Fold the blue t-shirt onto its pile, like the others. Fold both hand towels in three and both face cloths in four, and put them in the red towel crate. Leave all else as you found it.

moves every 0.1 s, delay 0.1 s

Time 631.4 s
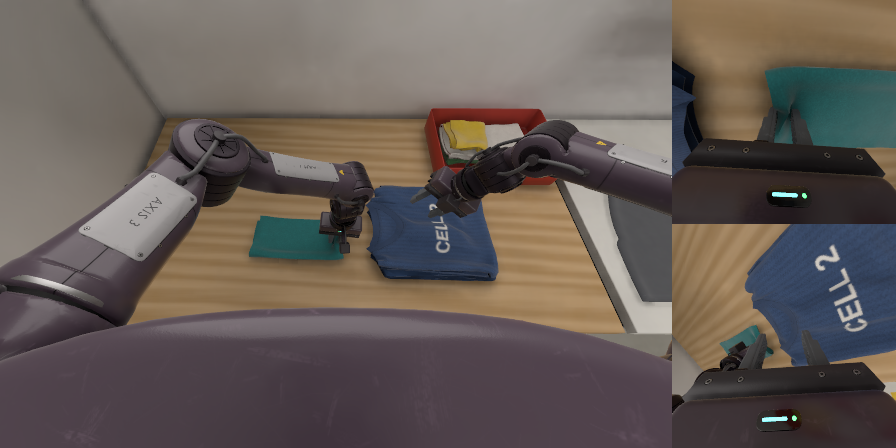C562 R555644338465591521579541454050e623554269 L500685333487599501401487507020e456569308 E500562

hold
L500502498500500499497
hold
L500502498500500499497
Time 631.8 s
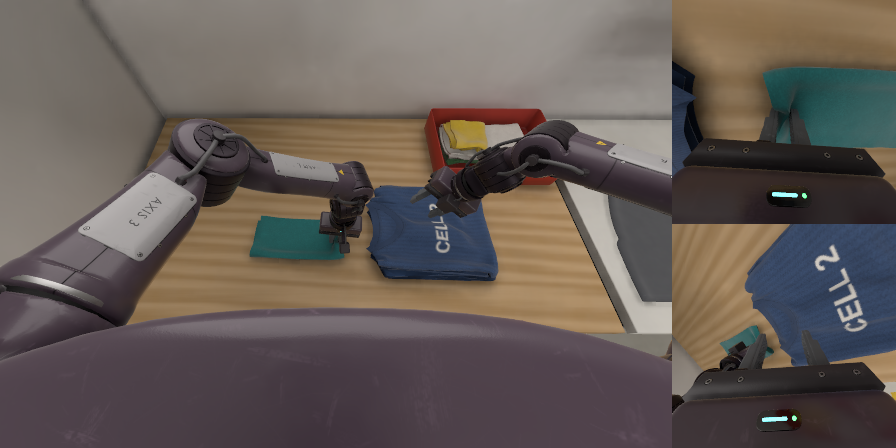C562 R555644338465591521579541454050e623554269 L500685333487599501401487507016e456569308 E500562

hold
hold
L498502498e498506499
L497502499e496507499
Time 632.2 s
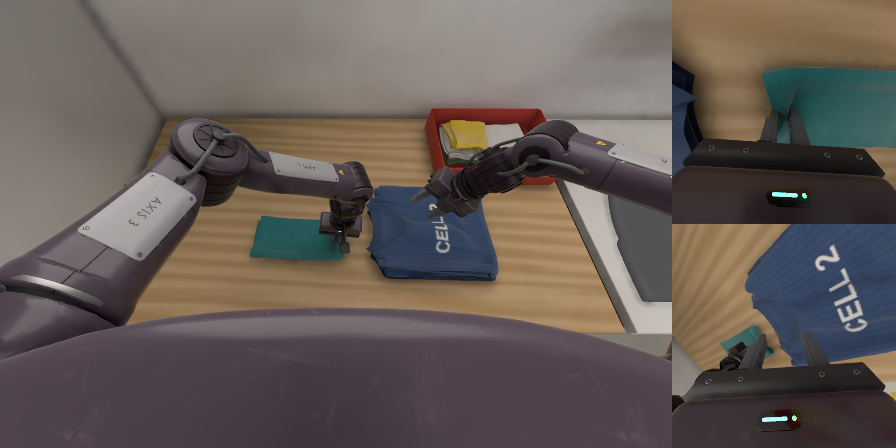C562 R555644338465591521579541454050e623554269 L500685333487599501401487507014e456569308 E500562

L496502499499500499497e496507499
L495502499e496505499
L495502499500500500497
L494502499
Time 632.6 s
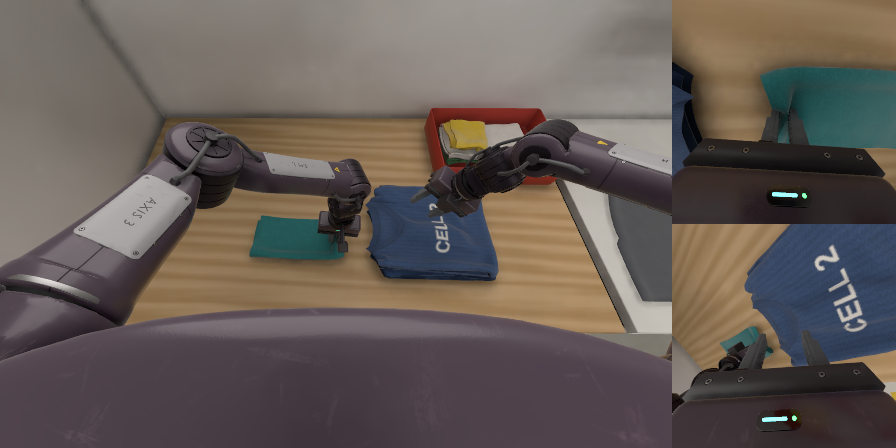C562 R555644338465591521579541454050e623554269 L499685333488599501401488507012e453570308 E500562

L494502499
L493502499
L493502498
L494502498
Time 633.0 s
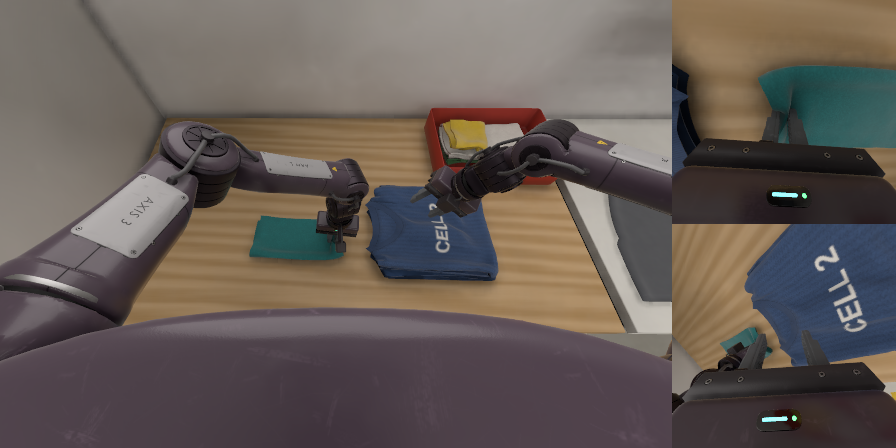C562 R554644338465591521579541454050e623554269 L497685333488599501401488507011e452570308 E500562

L494502499
hold
L496502499
hold
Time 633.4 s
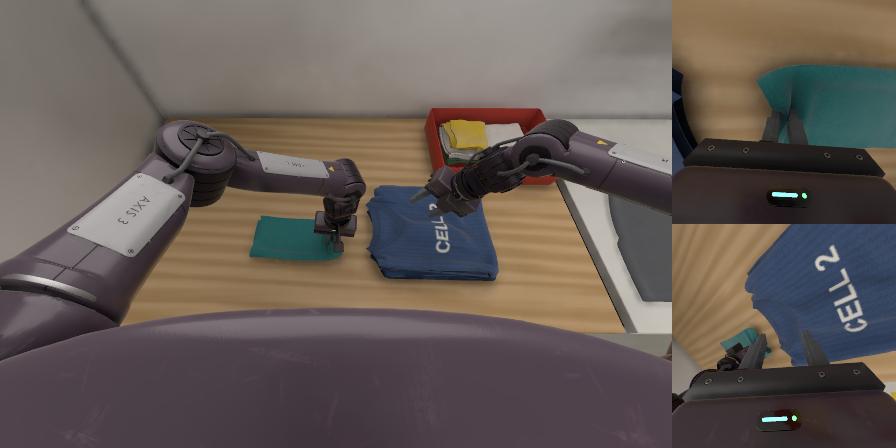C562 R555644338465591521579541454050e623554269 L496685333488599501401488507011e451570309 E500562

hold
L497502499500500500494
L497502499500500500494
L497502499500500500494
hold
L497502499500500500495
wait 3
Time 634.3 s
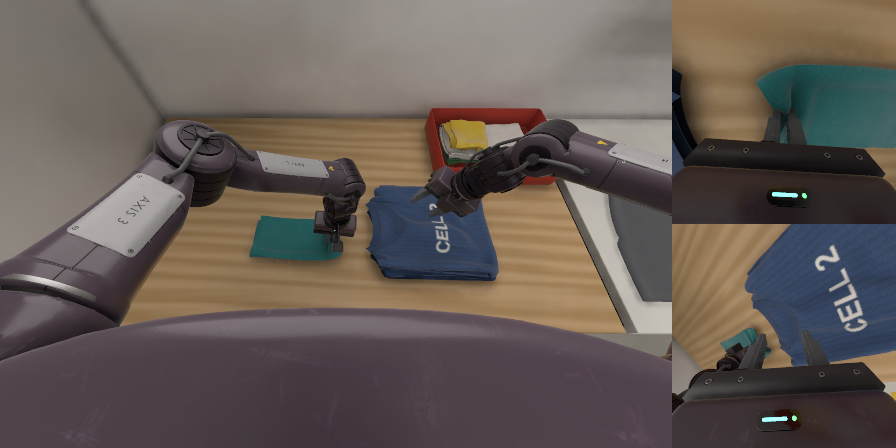C562 R555644338465591521579541454050e623554269 L496684333488599501401488507008e451570309 E500562

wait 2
L493497499500500497500
L488491499500500494500
L486487499500500493500
L485485499500500493500
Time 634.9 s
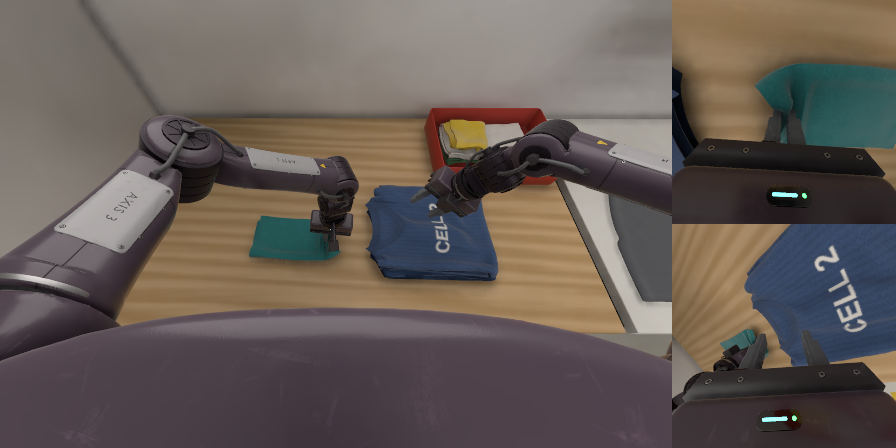C562 R554644337465591521579541454050e623554268 L494683333492600501401492507007e445568310 E500562

L485483500500500492500
L484484500499500491500
L483485500499500492500
L483486499499500492500
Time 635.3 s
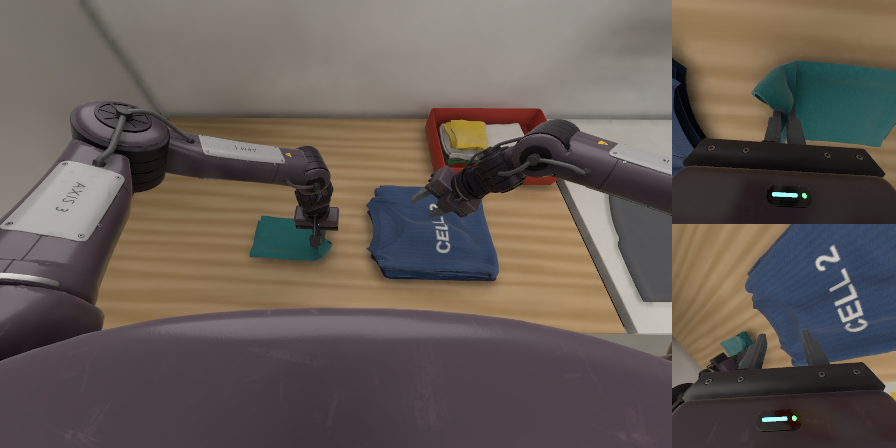C562 R555644337465591521579541454050e624554268 L488676333503600500400503507007e430562310 E500562

L482486500500500492500
L480487500500500493500
L480489500499500493500
L482490500499500493500
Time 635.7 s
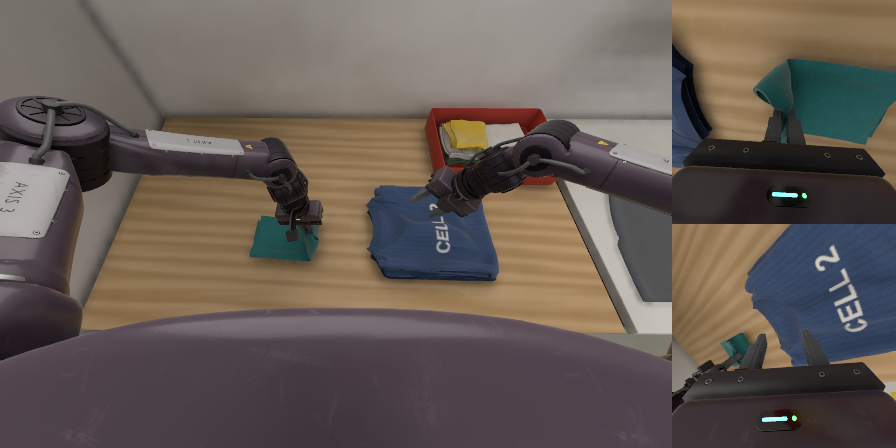C562 R555644337465591521579541454050e624554268 L480670334514599500401514507007e415558306 E500562

L483492499499500494500
L484493499500500495500
L490496499500500496500
hold
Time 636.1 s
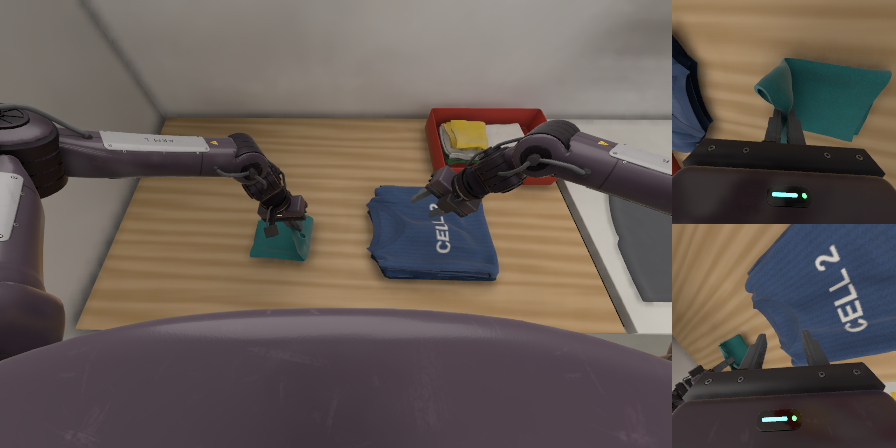C562 R555644337465591521579541454050e624554268 L473666334523597499403523507007e405556301 E500562

hold
hold
hold
hold
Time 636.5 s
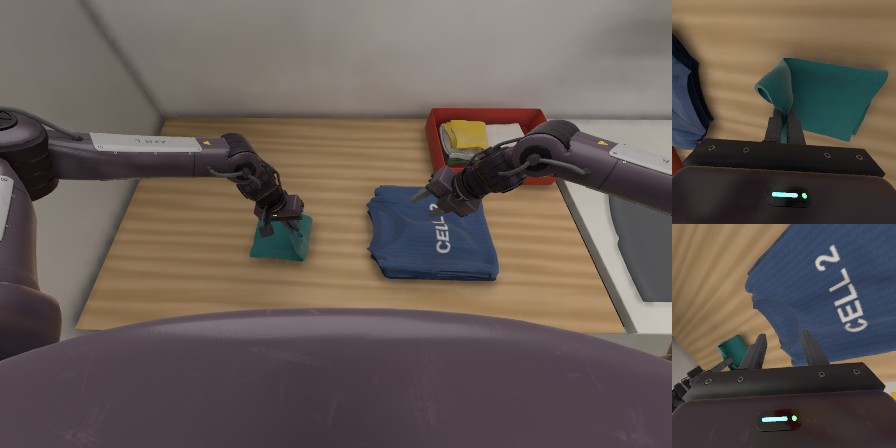C562 R555644337465591521579541454050e624554268 L472666334525597499403525507007e403556300 E500562

L500500499
hold
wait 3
L493501500500500498500
L488502500500500496500
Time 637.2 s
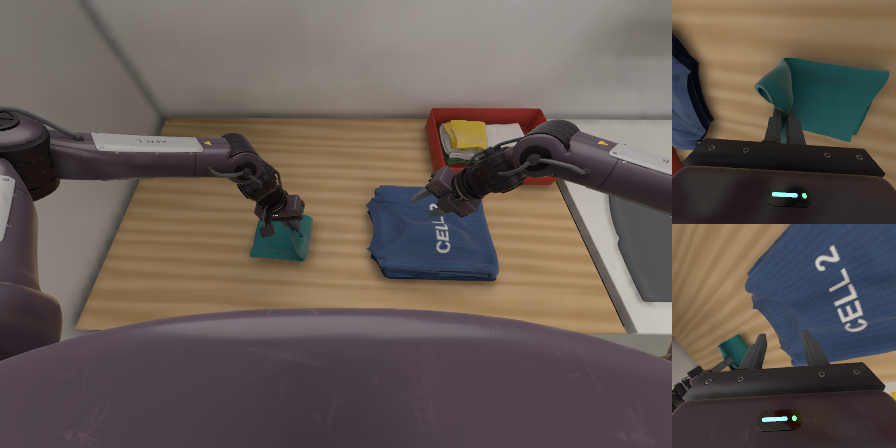C562 R555644337465591521579541454050e624554268 L472666334525597498403525507007e404556300 E500562

L484504499500500495500
L483505499500500494500
L483505499499500493500
L484505500499500493500
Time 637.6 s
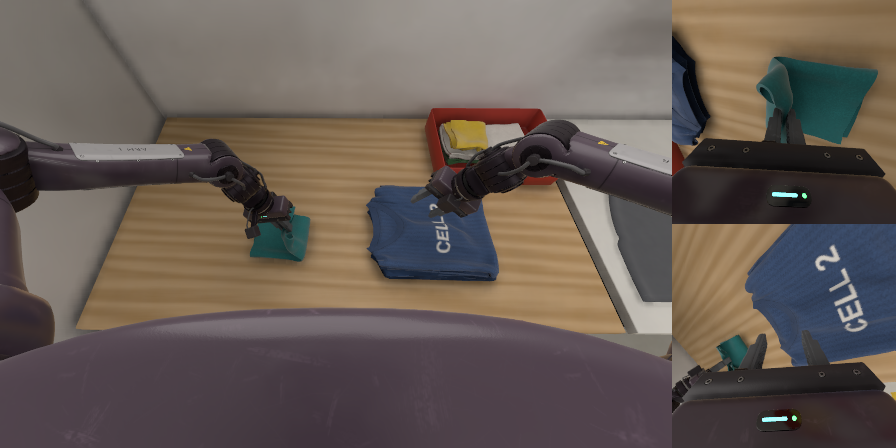C562 R555644337465591521579541454050e624554268 L465669335532595498406532507007e398557296 E500562

L484507501500500493500
L483508500500500493500
L483508499500500493500
L484508500500500493500
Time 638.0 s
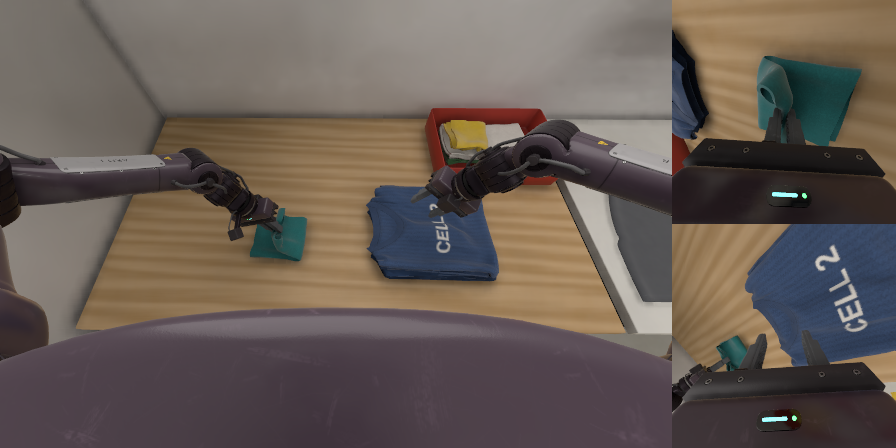C562 R555644337465591521579541454050e624554268 L458672335542591497409542507007e393559292 E500562

L484509500500500493500e498505497
L485509500500500492500
L486510499499499492500
L487510499499500493500
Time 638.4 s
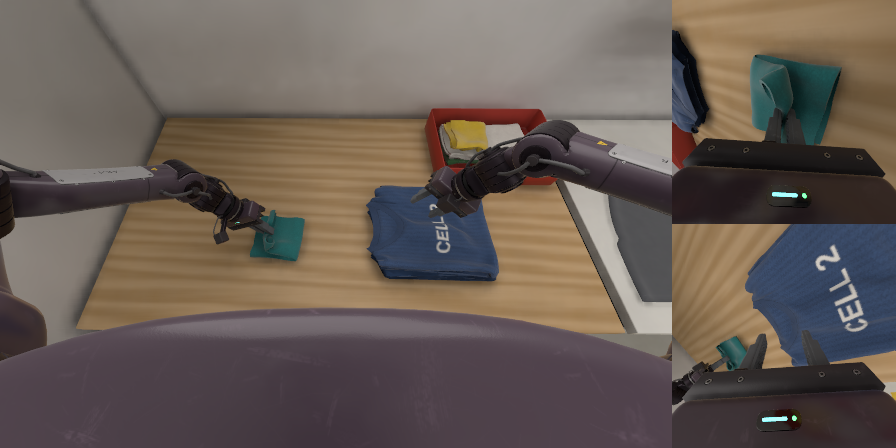C562 R555644337465591521579541454050e624554268 L451677336552586497415552506007e391562289 E500562

L489509499500500494500
L491507499500500495500
L495504499500500497500
hold
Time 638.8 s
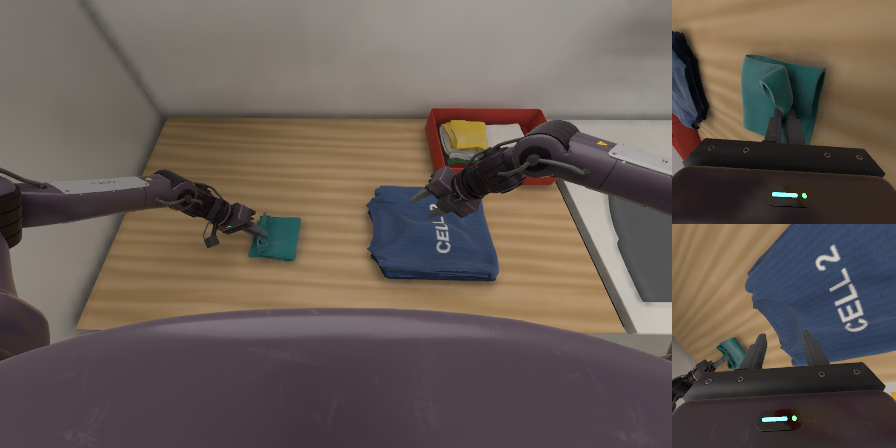C562 R555644337465591521579541454050e624554268 L447680336559581496419559506007e391566287 E500562

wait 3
L499499499500500500517
hold
L500499499
hold
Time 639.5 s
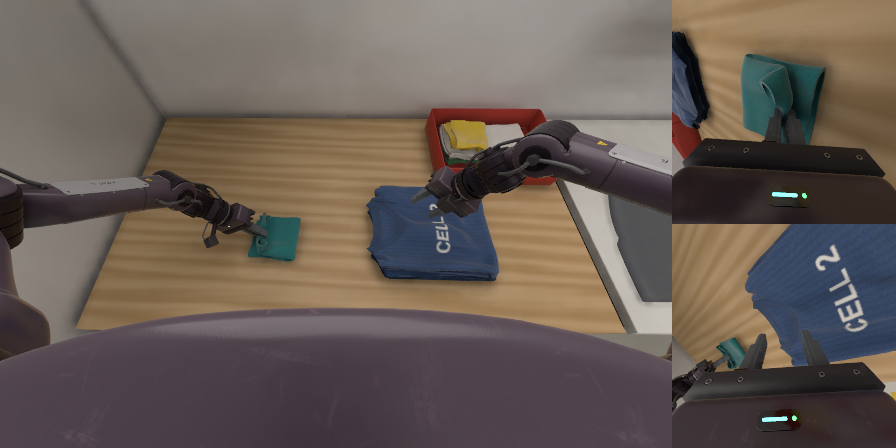C562 R555644337465591521579541454050e624554268 L447681336559581496419559506007e391566287 E500562

hold
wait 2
L500499499
hold
L500498499
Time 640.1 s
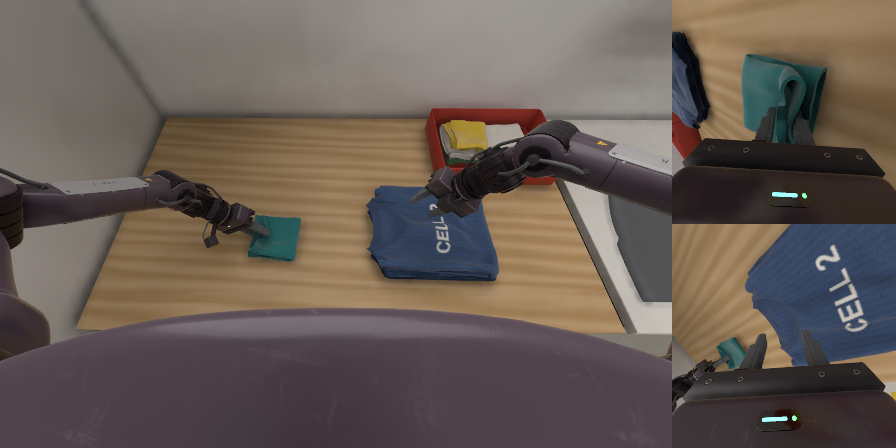C562 R555644337465591521579541454050e624554268 L447680336559581496419559506024e391566287 E500562

hold
L500498499
hold
hold
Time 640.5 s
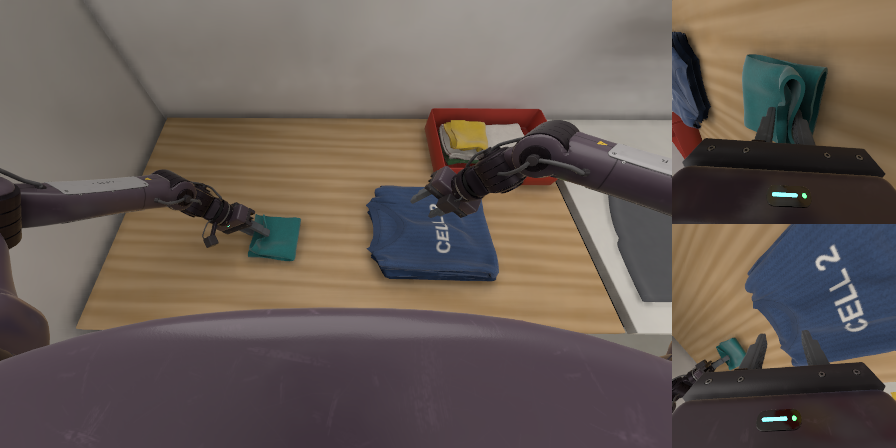C562 R555644337465591521579541454050e624554268 L447680336559581496419559506024e391566287 E500562

hold
L495499499500500501500
L490499499500500502500
L487499500500500502500
L486499500500500502500
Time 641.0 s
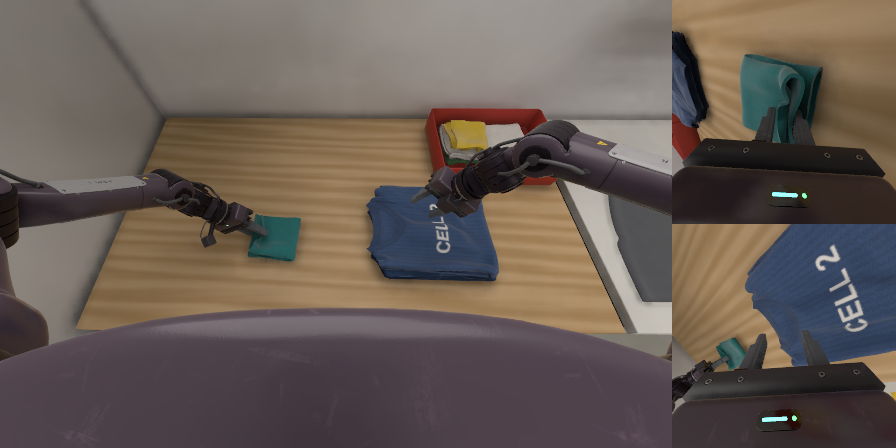C562 R555644337465591521579541454050e624554268 L445680336558582496419558506024e390565287 E500562

L485498500501500503500
L484497500501500505500
L485496499500499505500
L488495499500499505500
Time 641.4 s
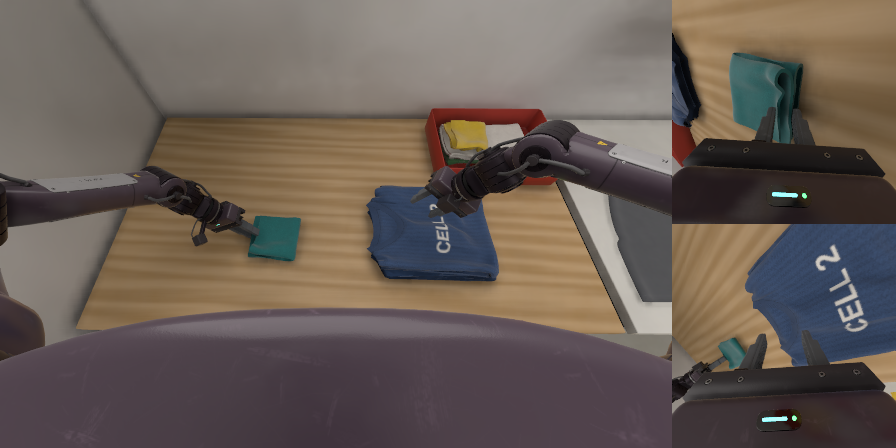C562 R555644337465591521579541454050e624554268 L438679336553584497416553506024e389563286 E500562

L490493499500498505500
L492490499500496504500
L493488499500495504500
L495487499500495503500
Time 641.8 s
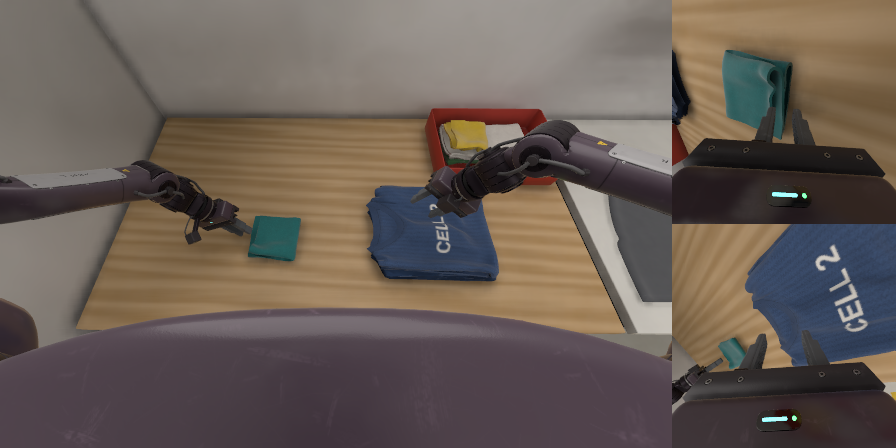C562 R555644337465591521579541454050e624554268 L433676336548588499412548503024e386560284 E500562

L496485499500495503500
L497484499500495503500
L498483499500496503500
L499485499500497503500
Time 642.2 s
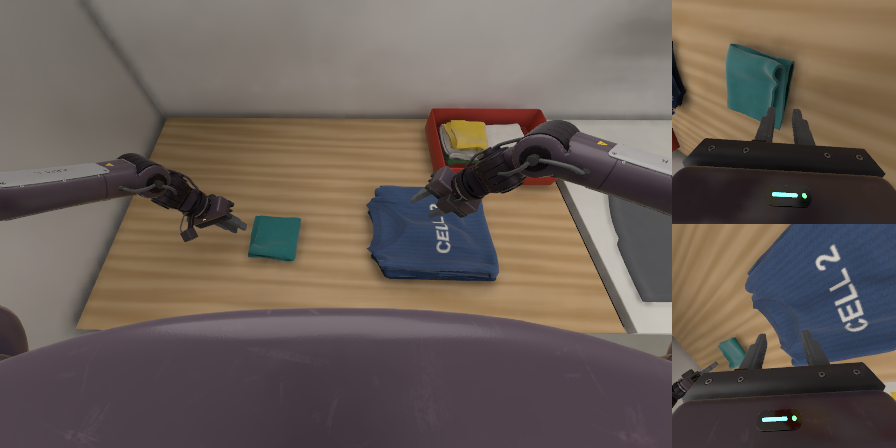C562 R555644337465591521579541454050e624554268 L431670336543590502410543496024e383556280 E500562

L500491499
L500497499
hold
hold
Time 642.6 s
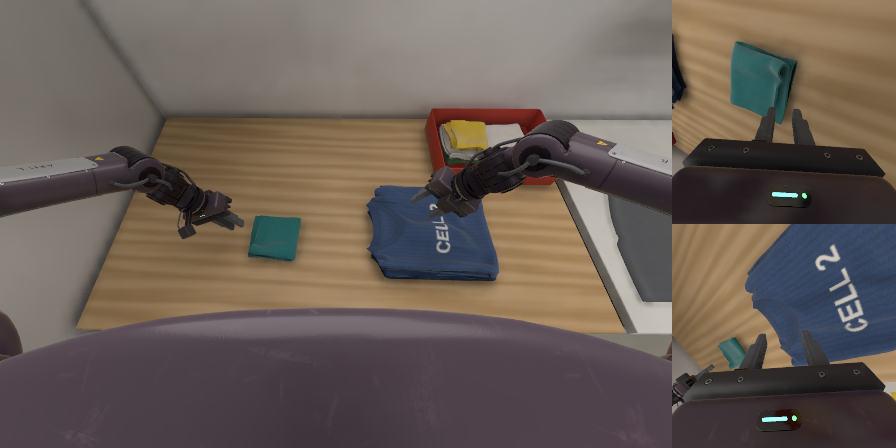C562 R555644337465591521579541454050e624554269 L431666336541591503409541493024e381554279 E500562

R490501498500498499504 L499497499500498499526
R479502498500497499500 L498494498500496499500
R473502498499496499500 L496493498500496499500
R471502497499496498500 L495492499501496499500
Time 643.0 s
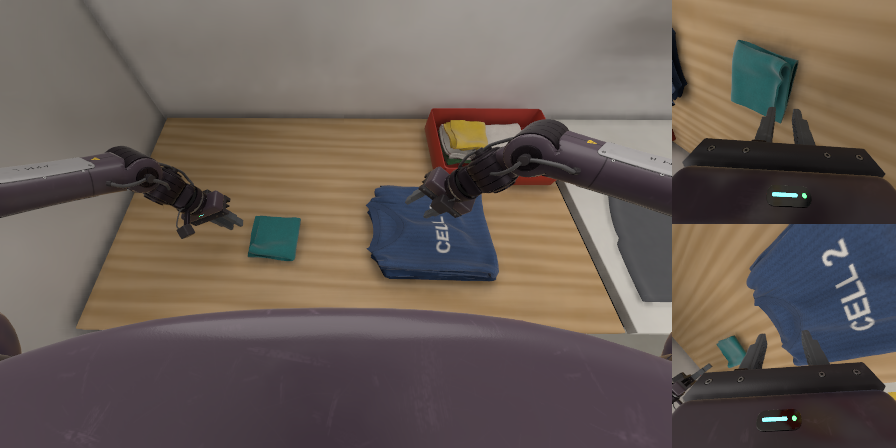C562 R550644337465592520580540456050e622555272 L430665336541591504410541490027e380554277 E500562

R470504497499496498500 L496491499501496499500
R469505497500495498500 L496490499500496499500
R469505498500495498500 L496489499500495499500
R468506497499495498500 L496488499500495499500
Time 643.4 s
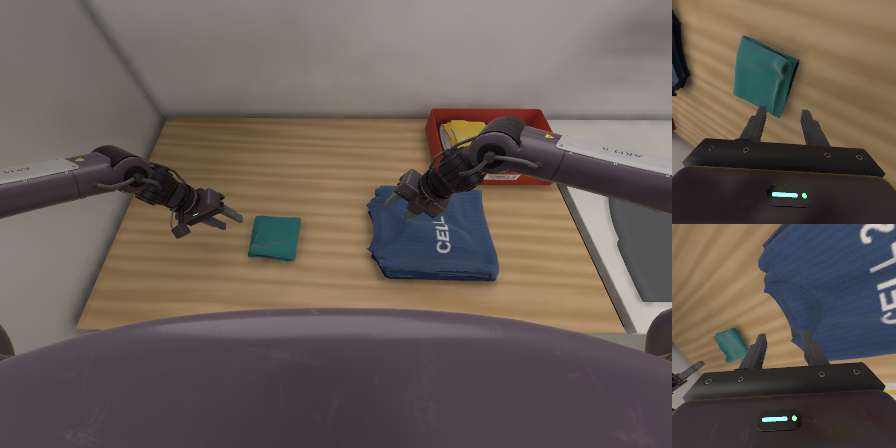C562 R537646337467593516584537461050e616558281 L429662336542590507411543485050e378552274 E500562

R467507497499495498500e475504526 L496487498500495498500
R466507497499494498500 L495487498501495498500
R466507497499494497500 L495486498501495499500
R466508497500495497500 L495485498500495499500
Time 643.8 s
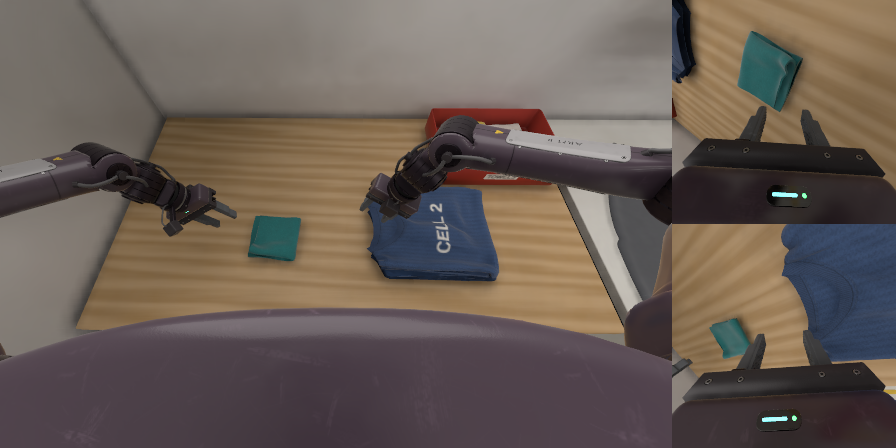C562 R523650336469594512588534467054e605560292 L426656336544589511414545478050e375551268 E500562

R467509497500495498500 L496485498500495499500
R467510497499494498500 L496485498500495499500
R468510497499494497500 L496483498501494498500
R468510496500495497500 L495483499501492498500
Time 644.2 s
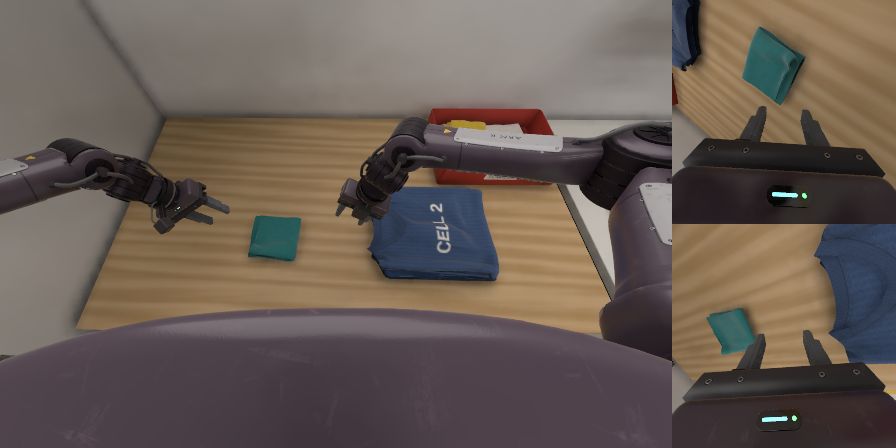C562 R507654335472596508592529475054e592563301 L424650336544589515416546472050e373550262 E500562

R468511496500496497500 L495483498500492499500
R469512497500496497500 L496482497501492499500
R471513497500496497500e459504509 L496481498501491498500
R472513497500496497500 L496481498501491498500
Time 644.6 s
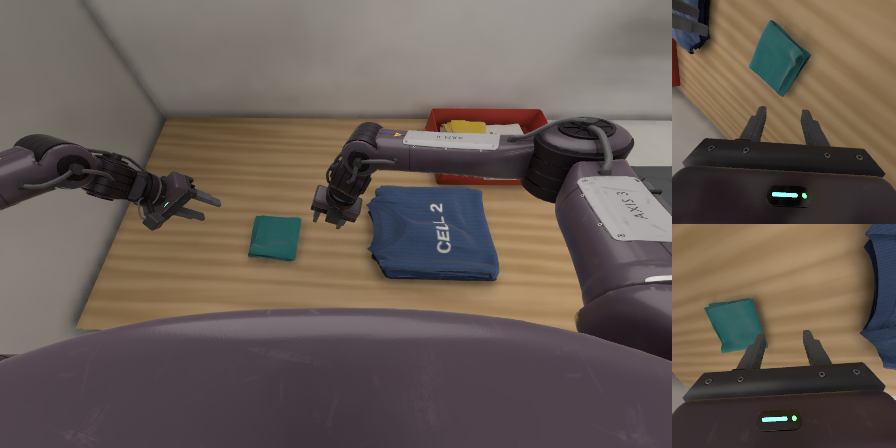C562 R493659334476597505595525481054e575567307 L422642335544587522421549462050e371549254 E500562

R472513498500496497500 L497480498501492499500
R474514496499496497500 L497481497501493499500
R475513497500496497500 L497481498501493499500
R477513497500497498500 L497482498500493499500
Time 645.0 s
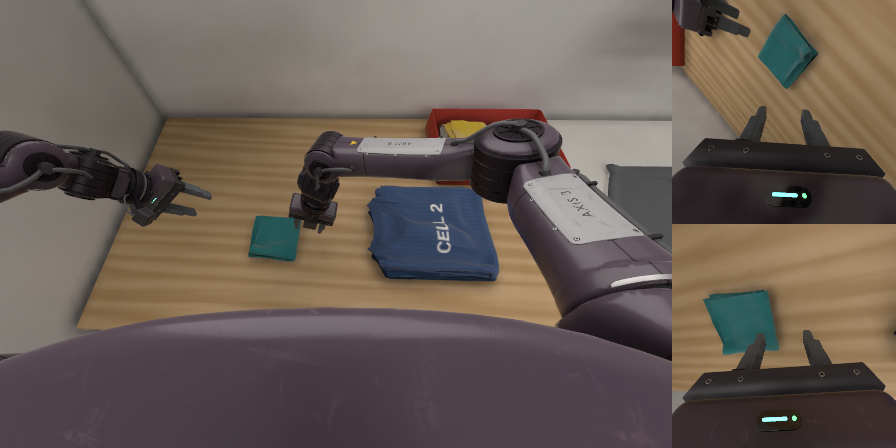C562 R480666334481598502597519487054e558569309 L420634335543586529428551453050e370548246 E500562

R478512497500497498500 L497483498500494499500
R481511498500497498500 L498484498501494499500
R490506498 L499490498
R498501498
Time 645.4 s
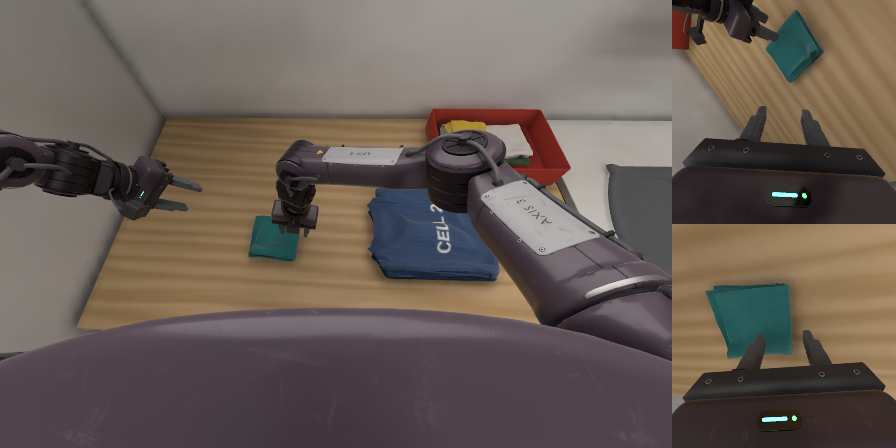C562 R470672333485599501598515492054e543572306 L418627334541585534434553447050e370549241 E500562

hold
R502499500
hold
hold
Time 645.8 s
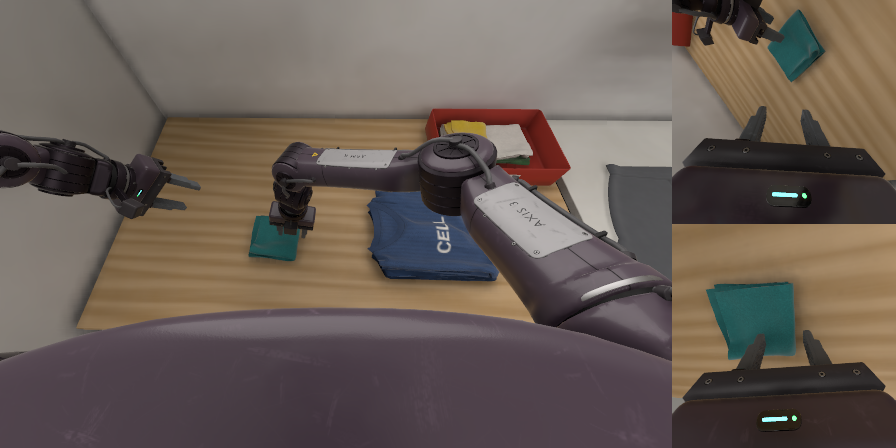C562 R469673333485599501598515492054e542572306 L418626335541585534434553446050e369549240 E500562

L501499498
R502498499
R503498499
hold
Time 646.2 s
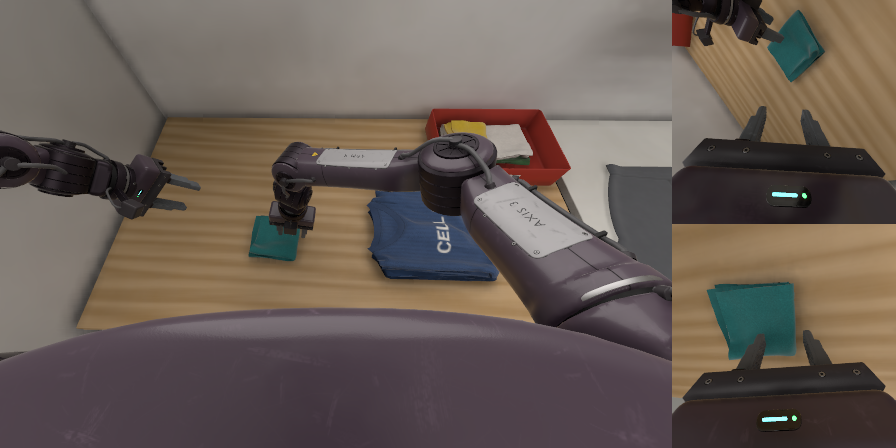C562 R469672333485599501598515492054e543572306 L418626334541585534435553446050e370549240 E500562

hold
hold
R500504499500500500496
R500508500
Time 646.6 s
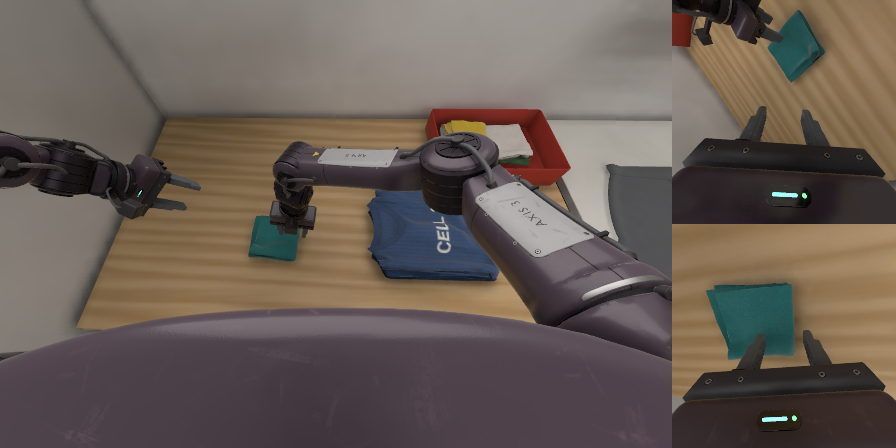C562 R470672333484599501598516492054e543572306 L418626334541585534434553446050e370549240 E500562

R500510500500501500500
R500510500
R499511499
R500512500501501500500
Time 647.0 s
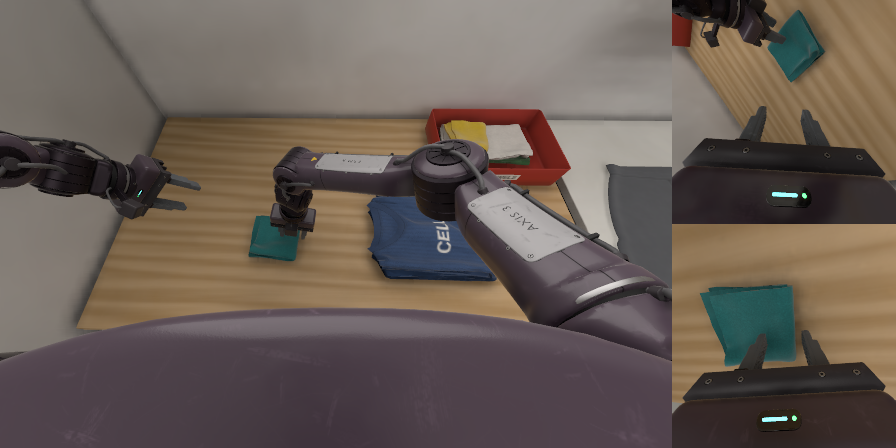C562 R469677334485599501598515491050e540574305 L418626334541585534435553446050e370549240 E500562

R500512499
R500511498
R500509499
R501508499
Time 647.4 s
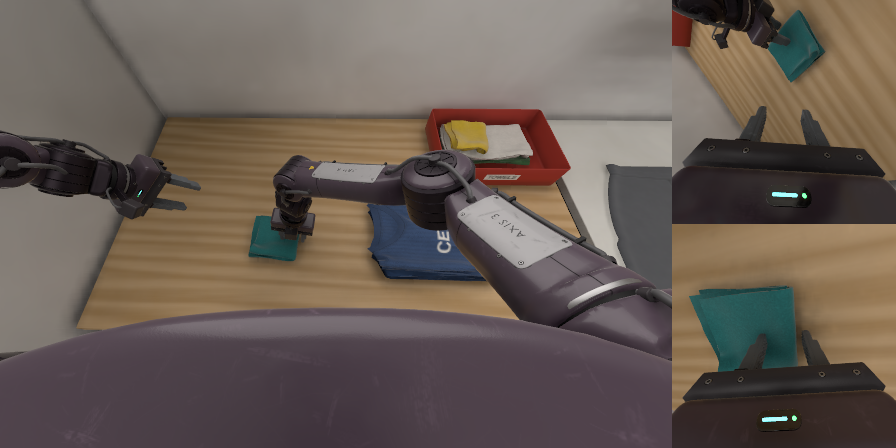C562 R468682334485599502598515491050e537577303 L418626334541585534434553446050e370549240 E500562

R501505499
hold
hold
hold
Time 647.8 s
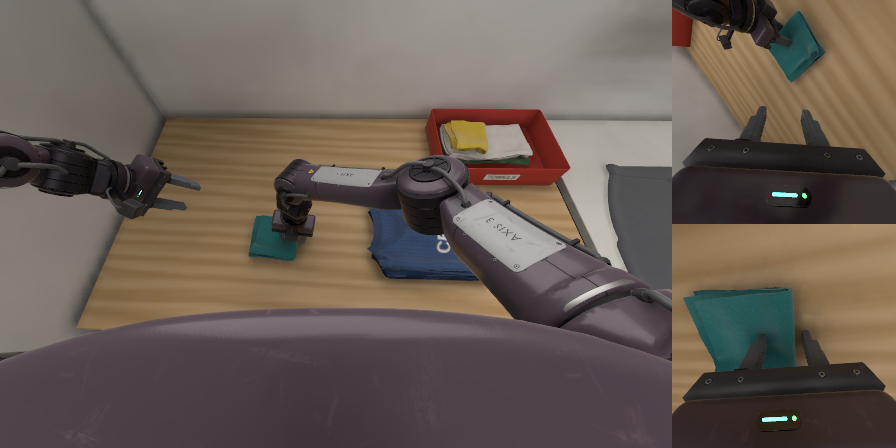C562 R468684334484599502598516491050e536579302 L418626335541585534434553446050e369549241 E500562

R502501499500500500497
L501499499
hold
hold
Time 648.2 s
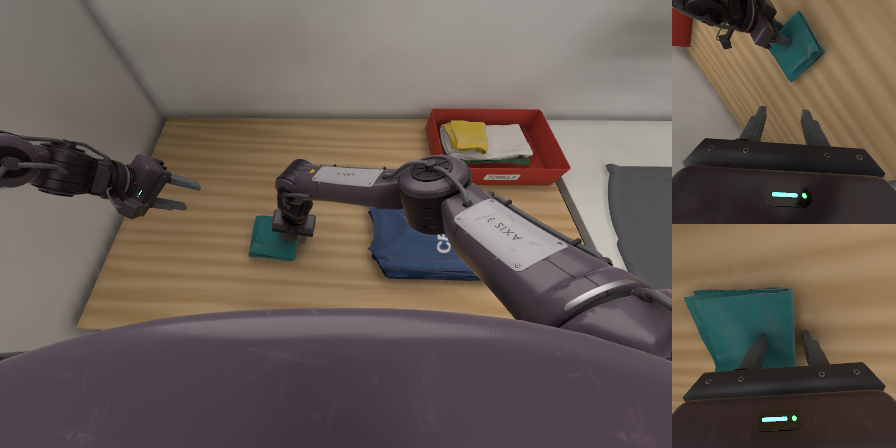C562 R468684334484599502598516491049e537579302 L418626335541585534434553446050e369549241 E500562

R502502498500500499497
hold
R503501498500500499497
hold
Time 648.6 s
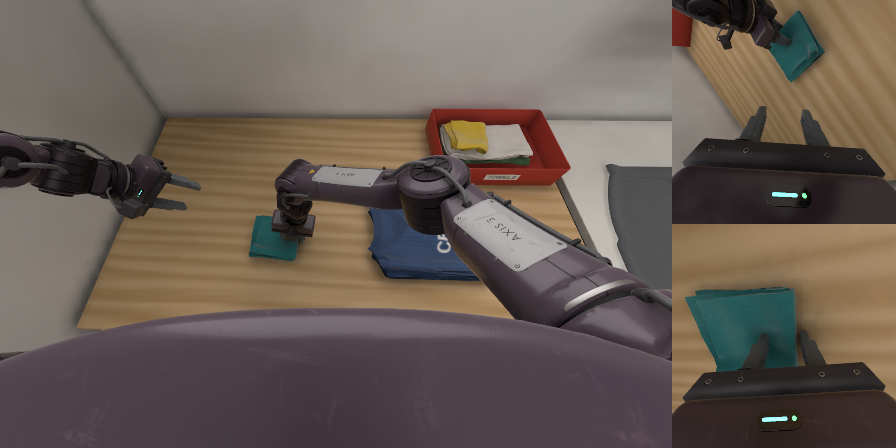C562 R468684334484599502598517491042e537579302 L418626335541585534434553446050e370549241 E500562

R503502498499500499497
hold
R504502498500500499497
hold
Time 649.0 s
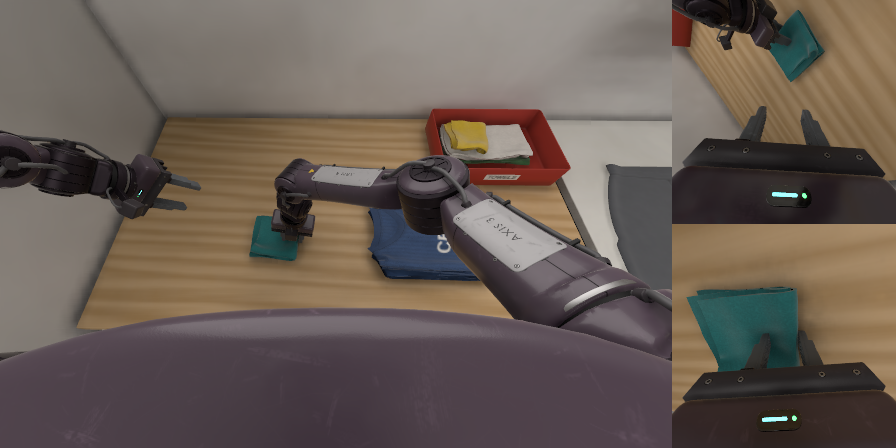C562 R468684334483599501598517491037e536579302 L418626335541585534434553446050e370549241 E500562

R504502499500501498497
hold
R504502498500500499497
hold
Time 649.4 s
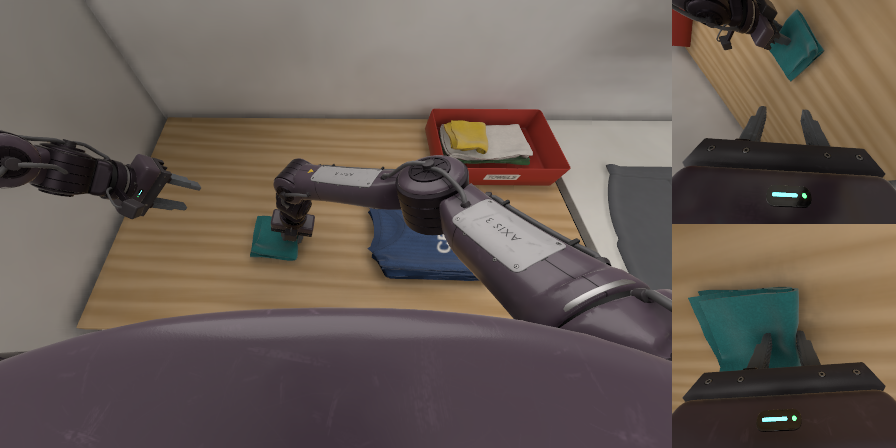C562 R468684334484599502598516491033e536579302 L418626335541585534435553446050e370549241 E500562

R504502499500500499497
hold
R504502498500500499497
hold
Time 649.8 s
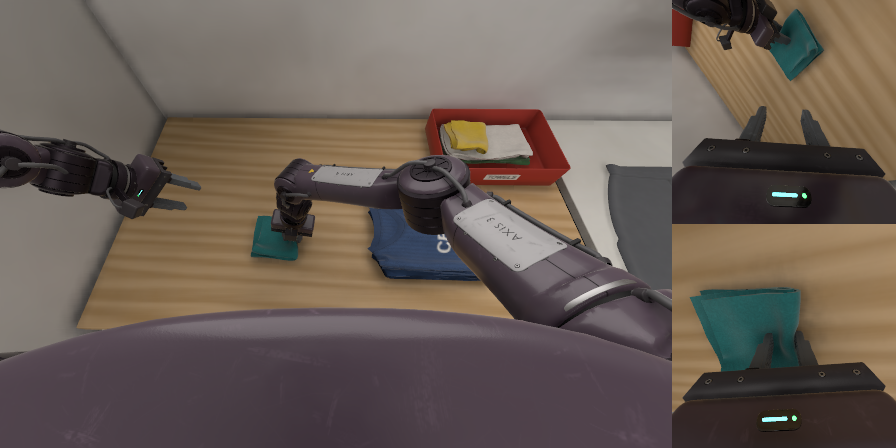C562 R468684334484599502598517491029e537578302 L418626335541585534434553446050e370549241 E500562

R504503498500500499497
hold
R504503498499500498497
R503502499
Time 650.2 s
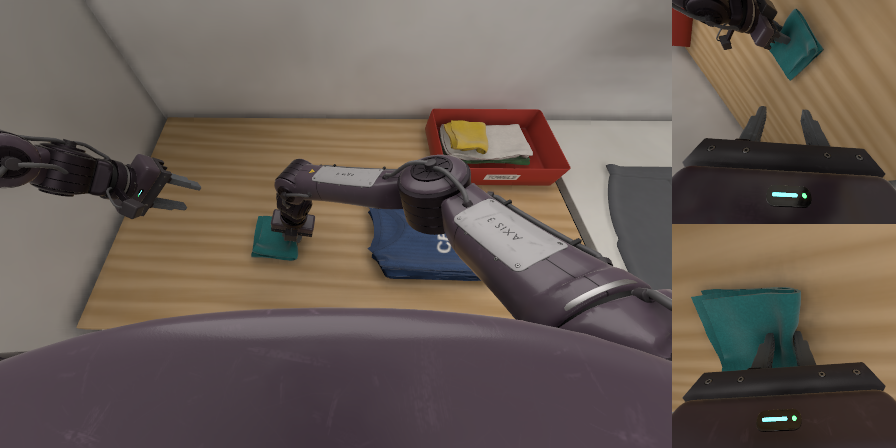C562 R468684334483599502598517491026e537579302 L418626335541585534434553446050e370549241 E500562

R502503499500500499497
R501503499
R501502499500501499497
R500503499
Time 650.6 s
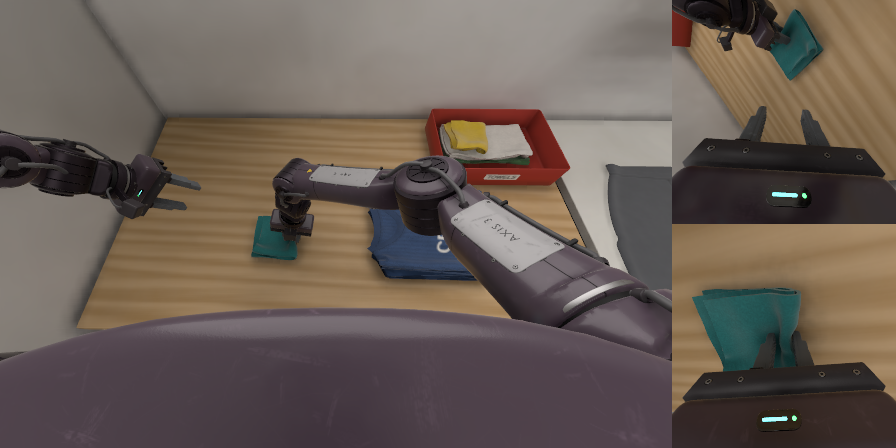C562 R467684335484599501598516491023e535578302 L418626335541585534434553446050e369549241 E500562

R499503499
R499502499500500500497
R498503498
R498503498
